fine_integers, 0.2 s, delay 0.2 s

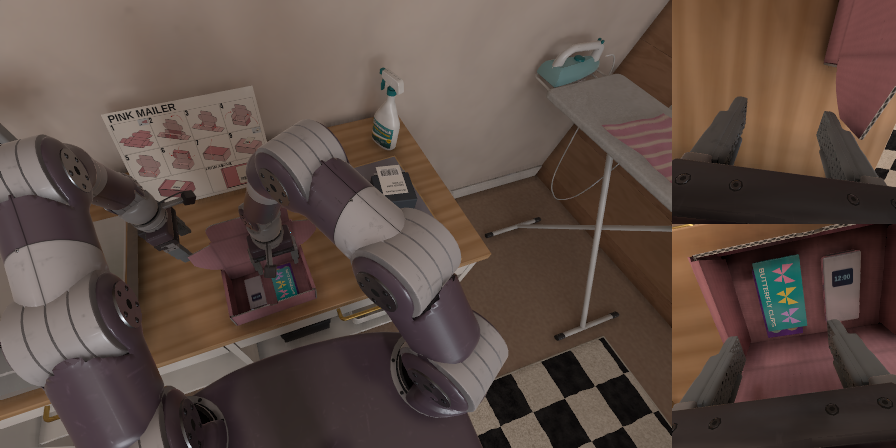R 433 23 933, -1 -1 -100, -8 100 -1, 80. L 526 232 968, 3 -17 -98, -100 -8 -1, 68. Base. Camera 43 -17 1677, 52 -15 -84, -27 -96 1
43269,2251,93253,1301,-31306,134,7985,52612,23185,96762,22223,-20533,2054,6838,0,0,0

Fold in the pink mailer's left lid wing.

43159,1896,93313,1298,-31309,113,7985,52549,22883,96781,22225,-20531,2058,6838,5,-1,0
